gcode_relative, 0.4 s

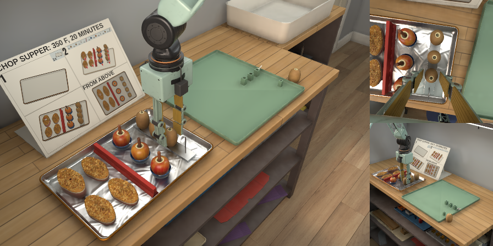R 770 322 59, 0 0 -100, 5 -100 0, 58. Camera 211 810 728, 54 -53 -65, -71 -71 -1

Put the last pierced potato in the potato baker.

G91 G1 X-0.8 Y-5.1 Z37.8
